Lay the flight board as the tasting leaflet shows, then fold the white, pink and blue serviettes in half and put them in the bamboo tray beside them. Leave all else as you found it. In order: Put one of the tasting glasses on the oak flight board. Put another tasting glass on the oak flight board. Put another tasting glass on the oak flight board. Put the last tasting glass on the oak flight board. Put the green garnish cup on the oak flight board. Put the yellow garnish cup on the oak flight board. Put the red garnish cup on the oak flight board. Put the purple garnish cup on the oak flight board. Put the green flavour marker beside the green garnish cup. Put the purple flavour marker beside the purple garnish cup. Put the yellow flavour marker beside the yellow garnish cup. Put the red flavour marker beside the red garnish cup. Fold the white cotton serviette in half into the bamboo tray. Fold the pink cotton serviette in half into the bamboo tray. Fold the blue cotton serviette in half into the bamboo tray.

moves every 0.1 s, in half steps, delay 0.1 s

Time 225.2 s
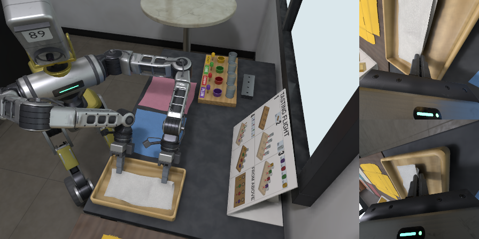C547 R443715382487582445519557580002e396633379 L487715371486582445519557580002e504658472

hold
R500502500
hold
hold
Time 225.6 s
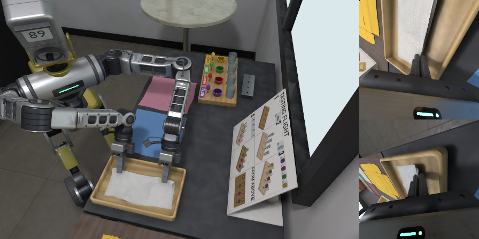C547 R443715382487582445519557580002e397635379 L487715372487582444519557580002e504659473

hold
R500496502500500500520 L500496500500500500520
R500494502 L500494502
hold
hold
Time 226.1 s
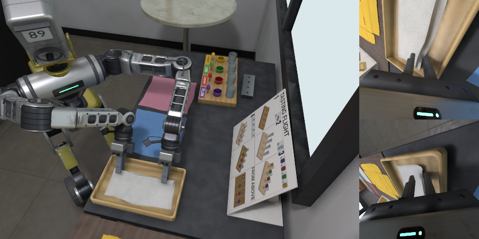C547 R443714382487582445519557580022e397634379 L487714372487582444519557580022e504658473

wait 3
R501494504 L501494504
R503488509 L503490509
R502486511 L503486509
R502486511 L502486511
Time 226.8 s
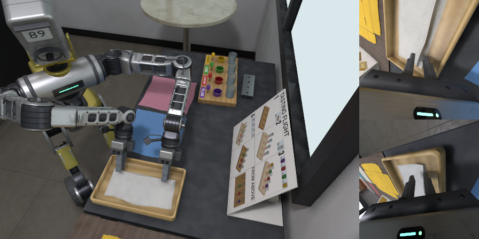C547 R444713383487582445519557580022e397634380 L488713373487582444519557580022e504658474

R504484515 L504484515
R503478519 L505478519
R505472521 L505472521
R504468523502500500500 L504468523502500500500
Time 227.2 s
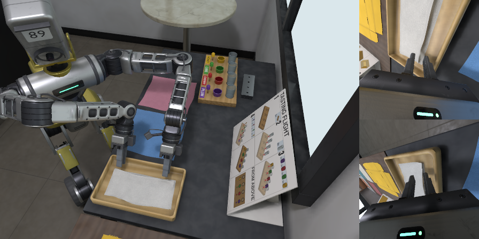C547 R444708387487582445519557580022e397632382 L489708377487582444519557580022e504657478

R504468525506500499500 L504468525508500499500
R504468527511500498500 L504468527512500498500
R502466525515500496500 L504468527515500496500
R502466525519500495500 L502466525517500495500
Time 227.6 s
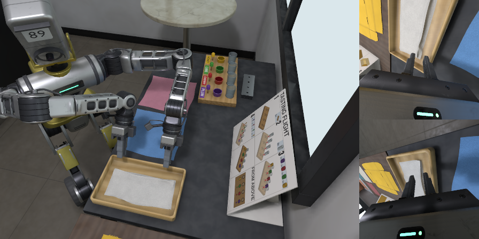C547 R445701393488586450519552583022e397629383 L489701382487586450519552583022e505654481

R502468527521500495500 L502466525521500495500
R502468525519500495500 L502468525521500495500
R503472521517500497500 L503474521517500497500
R501480516512500498500 L501480516512500498500
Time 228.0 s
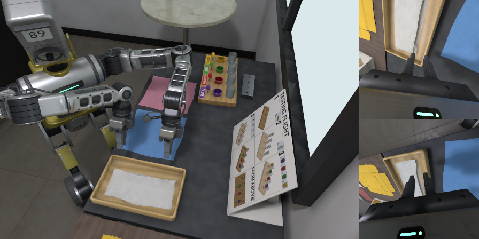C547 R446694398492592463521538590022e393626379 L490694388491592463521538590022e504649480

R501490508 L501490508
L500496502502500498500
hold
hold
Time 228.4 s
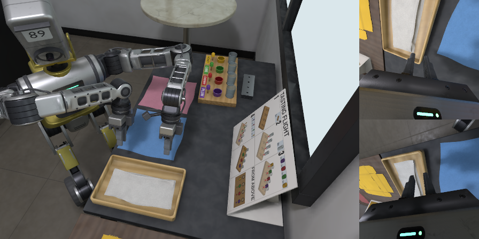C547 R446692400492594466521535591022e392626379 L490692389492594467521534592022e504647479

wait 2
B499500502
B499500507
B500500514
B501500522
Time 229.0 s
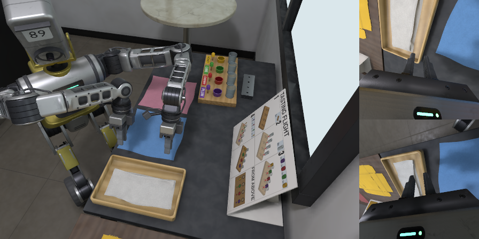C547 R446692401493594466520535592022e392626379 L491692391492594467520534592022e503647480

B500500530
R502500502 L502500502 B500500537
B500500544
B500500550
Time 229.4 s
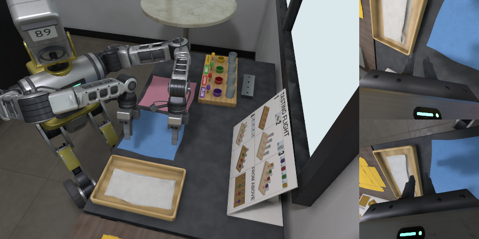C547 R453692408496594466511535593022e400626381 L498692403496594466511534593022e501647491

B500500556
B500500561
L500500502 B500500566
B500500570
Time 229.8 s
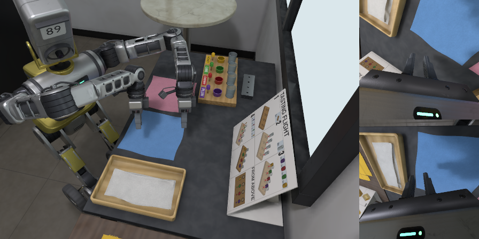C547 R461692423502594465494535594022e414626386 L507692425502594466494534594022e495647512

B500500573
B500500576
B500500579
B500500581
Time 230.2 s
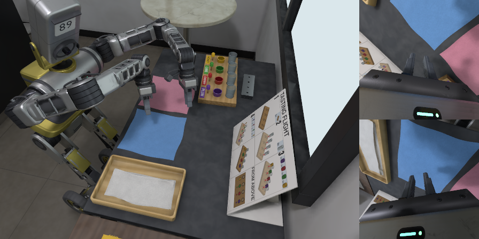C547 R468692443510594467472535590022e430626396 L512692456510594467472534590022e481647537

R500500502502500500500 B500500581
B500500581
B500500581
B500500580
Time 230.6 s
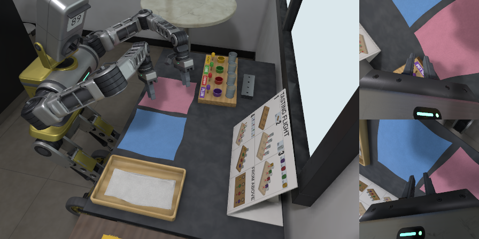C547 R471692467518594471451534580022e446626411 L509692490518594471451534580022e459647561

B500500577
B500500574
R500500498 B500500571
B500500567
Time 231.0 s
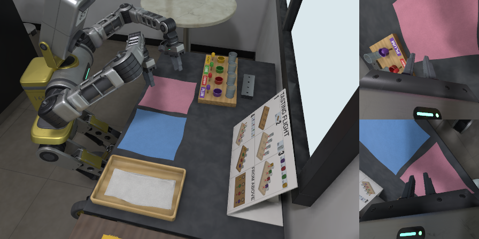C547 R467692488524594476433534566022e456626429 L499692521524594476433534566022e433647577

B500500562
B500500557
B500500551
B500500545
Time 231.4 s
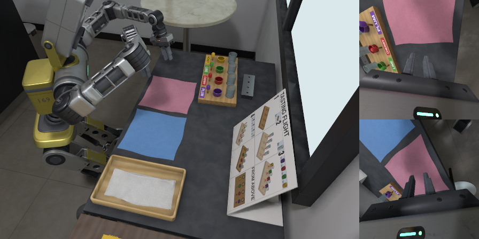C547 R461692505528594481422534552022e462626445 L486692542528594480422534552022e410647586

L502500498 B500500538
B500500531
B500500524
B500500517
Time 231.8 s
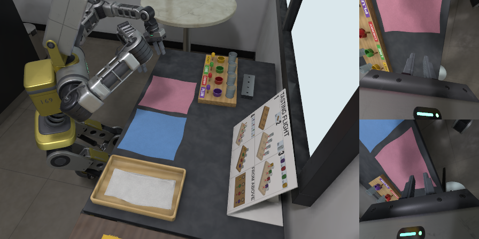C547 R456692514530594484417534543022e463626455 L477692554530594484417534543022e395647589

R502500498 L500500498e500490498 B500500509
Le500490498
hold
hold
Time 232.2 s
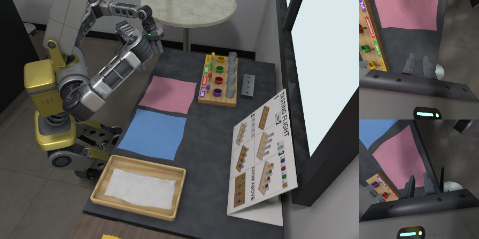C547 R455692515530594485416534542022e464626458 L475692556530594485416534541022e391645589

hold
R508502491502498502500 L505502493502498502500
R515502482501496504505 L509502483501496504505
R523504469503496509500 L516504474503496507500
R531506460504494511504 L519506469504494511506
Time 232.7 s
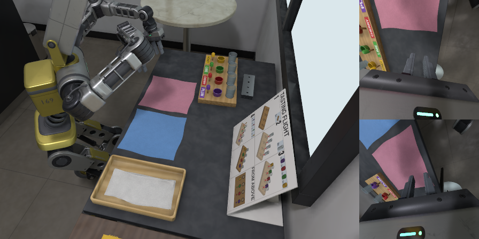C547 R457692513529595486414532541028e466626455 L476692554529595486414532540025e393645588

R538506453504492513500 L525508459504492513500
R541506450504490513505 L527506456504490513505
R541508448506490513500 L527506456506490513500
R541508446506490515504 L528508454506492513504
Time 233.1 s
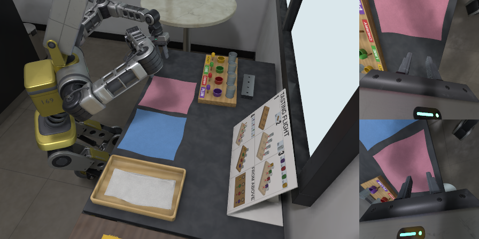C547 R464693503521597491410523536037e474628441 L481693546521597490410523536036e405643582

R543506446506490515500 L528508454506492515500e559486451
R543508448506492515505 L528508454506490515505
R541510446504492515500e512516427 L528508452506490513500
R539514450504492513500e509520435 L526516454506492513500
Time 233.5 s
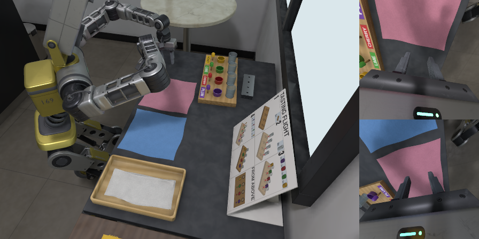C547 R474695491510599497405510530046e480633422 L487695536510599496405511530045e418640572

R530526462504492511500e508526451 L522528463504494511500
R523536473503494509500 L516536474503494509500
R515532484 L510532485501496506500
R507520493500500502500 L506520491
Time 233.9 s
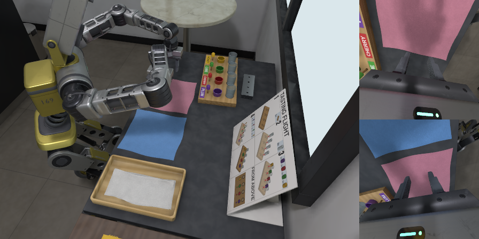C547 R481702482501600500403501524046e482639410 L493702527501600500403501525045e429643560

R503510496 L501510496
L500504500500500500500
R500500500
hold
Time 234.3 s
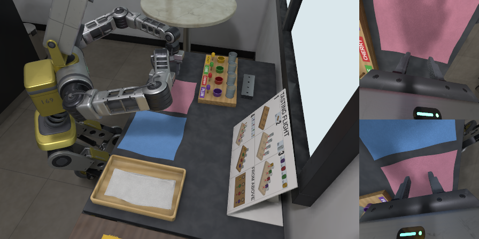C547 R482704481500600500403500525046e483640410 L493704526500600500403500524045e429644559

L500500500
R500508500 L500508500
R500518500 L500518500
R502530500 L502530500
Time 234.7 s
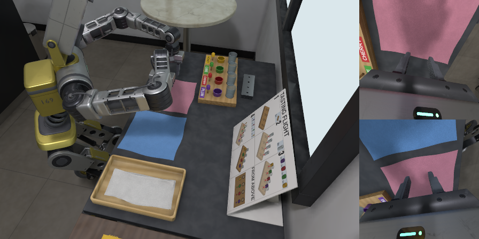C547 R482706481500600500403500525046e483641410 L493706526500600500403500525045e429645560

R502536500 L504536501
R502538500 L504540501
R500538500 L502538498
R500536500 L500534500
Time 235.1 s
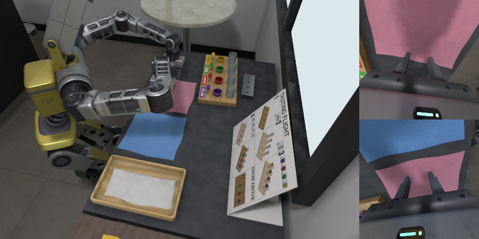C547 R482713481500600500403500525046e483644411 L494713526500600500403500525045e430648559

R500530500 L500528500
R500520502 L500522500
R500514500 L500514500
R500510498 L500510500
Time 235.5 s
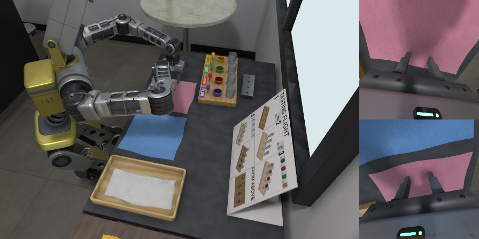C547 R482719482500600500403500525046e484647411 L494719526500600500403500525045e431652559

R500508500 L500508500
R500506500
L500504500
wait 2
R500504500500500500496 L500504500500500500496
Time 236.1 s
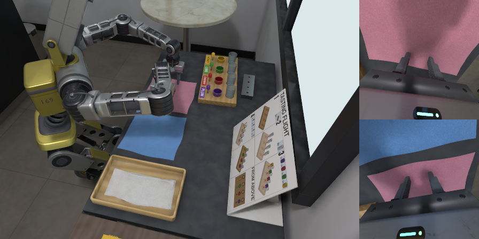C547 R482720481500600500403500525046e484648411 L494720526500600500403500525045e431653559

hold
hold
L502504500
R502504500500500500495 L502504500500500500495
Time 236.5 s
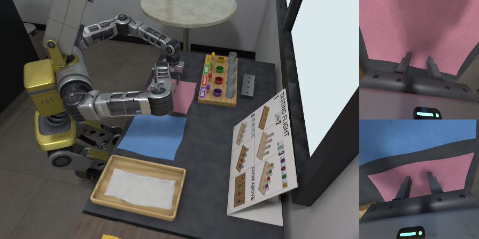C547 R482720481500600500403500525042e484648411 L494720526500600500403500525042e431653559

hold
hold
R502504500500500500497
R502504500500500500494 L500504500500500500495
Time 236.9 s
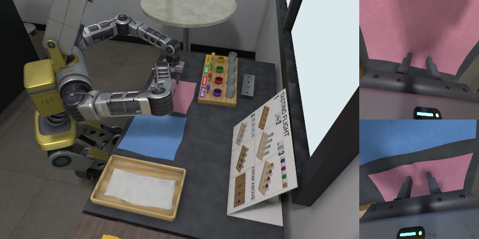C547 R482720482500600500403500525035e484648411 L494720526500600500403500525037e431653559

hold
hold
hold
R500506500500500500495 L500504500500500500495
hold
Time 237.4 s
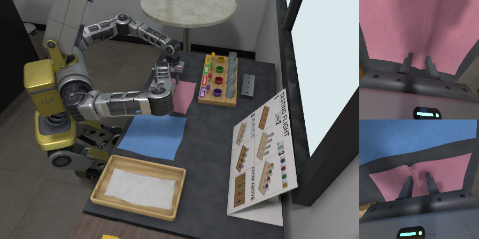C547 R482720482500600500403500525028e484648411 L494720526500600500403500525028e431653559

hold
hold
R500506500500500500495 L500504500500500500495
hold
L502504500498500500497
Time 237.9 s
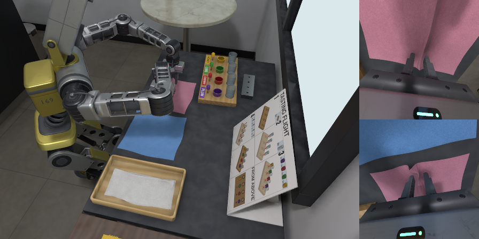C547 R482720482500600500403500525024e484648411 L494720526500600501403500525024e431653559

hold
R500506500500500502494 L502504500500500500497
hold
hold
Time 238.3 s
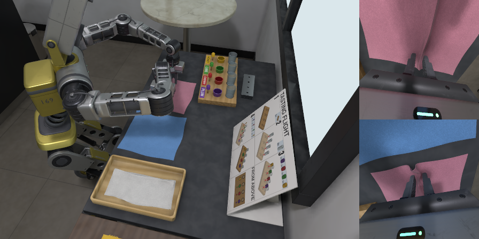C547 R482720482500600500403500525018e484648411 L494720526500600500403500525019e431653559

hold
R500506500500500500496 L500506500500500500495
Le500494498
hold
hold
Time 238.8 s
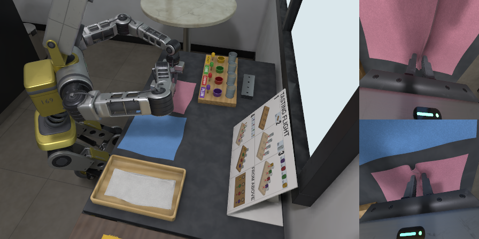C547 R482720482500600500403500525015e484648411 L494720526500600500403500525014e431652559

hold
R500506500500500500495 L500506500500500500495
hold
R500506498500500502497
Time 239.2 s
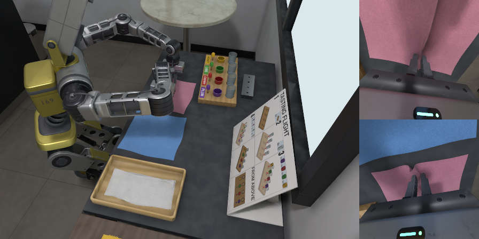C547 R482720482500600500403500525011e484649411 L494720526500600500403500525010e431652559

hold
R500506500498500500503
R500506500498500500497 L500506500500500502497
R500506498500500500497
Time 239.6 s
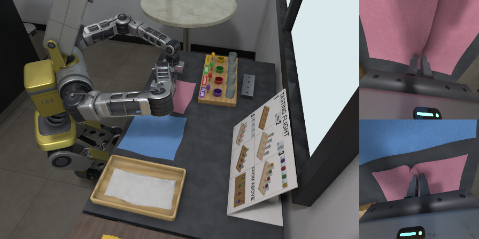C547 R482720482500600500403500525008e484649411 L494720526501600500403500525010e431652559

R500506498500500500505
hold
R500506498500500502495 L500506500500500500495
hold
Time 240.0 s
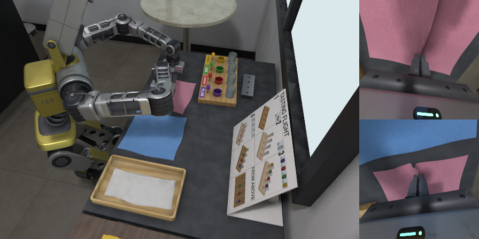C547 R482720482500600500403500525003e484649411 L494720526500600500403500525002e431652559

hold
hold
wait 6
R500500498e499492504 L500498500
R500492498 L500492500
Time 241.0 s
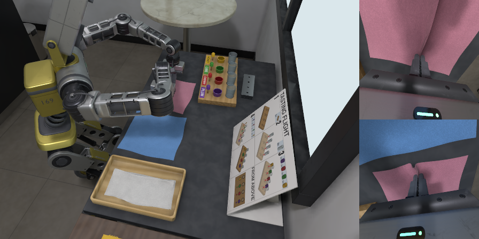C547 R482719482500600500403500525002e484648411 L494719526500600500403500525002e431651559

R500484500 L500484500
R500482500 L500480500
R500480500 L500480500
R500478500 L500478500
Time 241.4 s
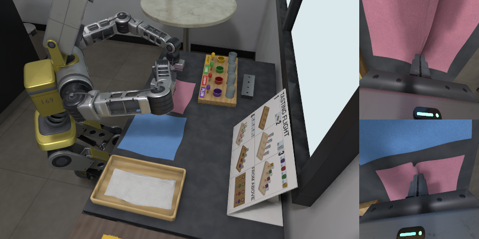C547 R482716481500600500403500525002e484646411 L494716526500600500403500525002e431650559

R500468500 L500468502
R498456500 L502456500500502500500
R498450500500502500500 L502450500
R498448502498504500500 L502448498500502500500
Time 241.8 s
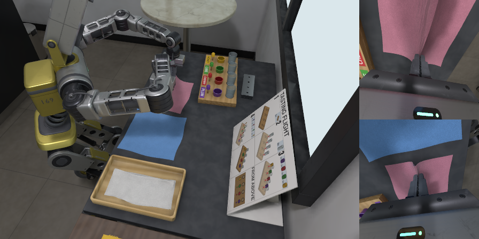C547 R482708482500600500403500525002e483643410 L494708526500600500403500525002e430647559

R498446502498504500500 L502448498500504500500
R496448501500504500500 L502448498500506500500
R496448501500506500500e490470496 L504446499500506500500
R496448501500506500500 L504448499500506500500
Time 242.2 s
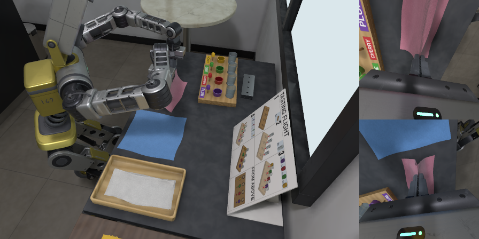C547 R481696482500600500404500528002e482638410 L494696526500600500404500528002e430642558

R496448501500506500500 L504448499500506500500e500472486
R496448501500506500500 L504448499500506500500e501472484
R496448501500506500500 L504448499500506500500e501476484
R496450501500506500500 L504450499500506500500
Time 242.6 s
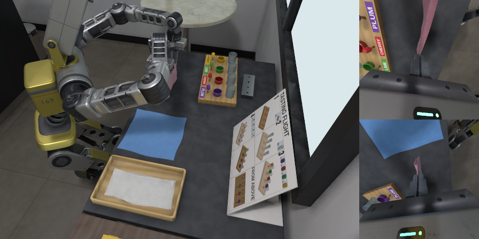C547 R480684482500600500405500533002e480632410 L495684525500600500406500533002e430637555

R496458501 L504458499500504500500
R498470502500504500500 L502470498500504500500
R500484502 L502486500
hold
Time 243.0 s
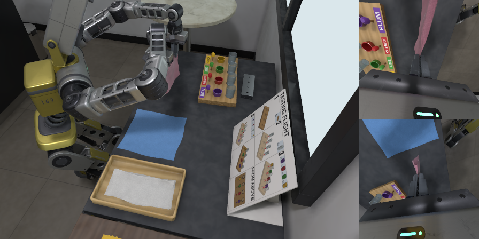C547 R480676482500600500407500536002e478628410 L496676525500600500407500536002e430633552

hold
hold
hold
hold
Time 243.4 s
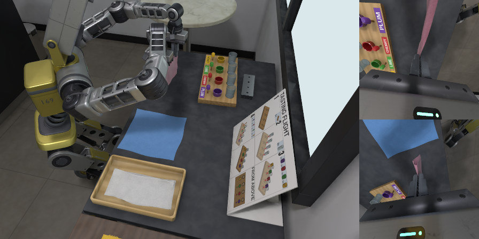C547 R480676482500600500407500536002e478628411 L496676525500600500407500536002e430633552

hold
B500500497
B500500490
B500500482
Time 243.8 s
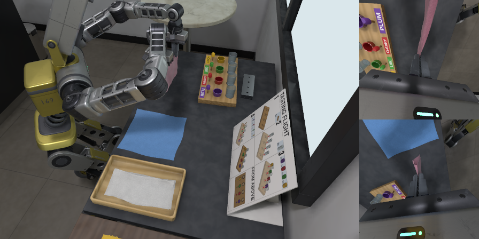C547 R480676482500600500407500537002e478628410 L497676525500600500407500537002e430633551

B500500474
R500500498 L500500498 B500500467
B500500460
R500500498 B500500453
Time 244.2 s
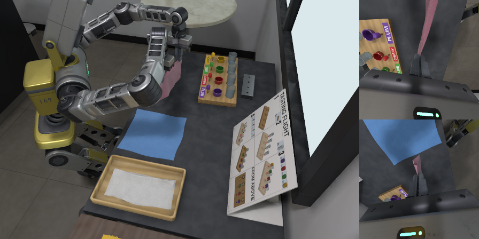C547 R481676471500600500411500546002e472628399 L502676511500600500411500546002e440633545

B500500447
L500500498 B500500442
B500500437
B500500432
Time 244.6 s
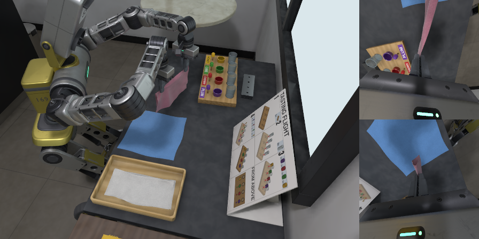C547 R481676455500600500419500559002e463628388 L508676492500600500419500559002e450633536

B500500428
R498500498 B500500424
B500500422
B500500420
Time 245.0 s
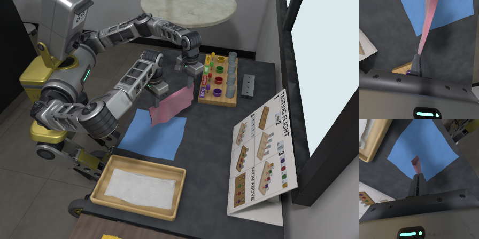C547 R476676431500600500435500576002e444628371 L511676461500600500435500576002e464633518

B500500419
B500500419
B500500419
R500500500 B500500420
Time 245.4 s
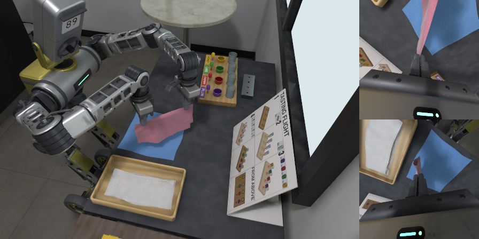C547 R463676405500600500459500591002e412628355 L505676424500600500459500591002e477633489

B500500422
B500500425
B500500428
B500500432
